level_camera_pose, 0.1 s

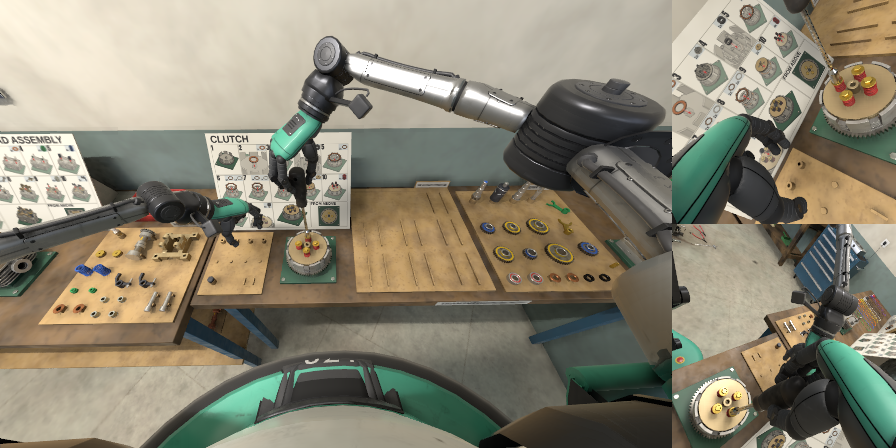R -78 318 367, 2 100 1, -85 2 -52, 26, tips 15 27 124, 21 66 126, 4 69 125, -12 63 122, -27 65 109. L -239 482 354, 1 100 -2, -56 -1 -83, 60, tips 15 -9 124, 23 -84 126, 6 -84 125, -10 -41 66, -21 -39 59. Base. Head -3 51. Camera 595, 0 78 62, 100 0 0
R481580342502600501415502448026t500500500i500500500m500500500r500500500l500500500 L440621339501600498444499417060t500500500i500500500m500500500r500500500l500500500 B500500500 E500500

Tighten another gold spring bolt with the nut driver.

R480580341501600500400501496010t504530489i499483494m501492497r500499500l500499500 L440620339501600498444499417060 E500499
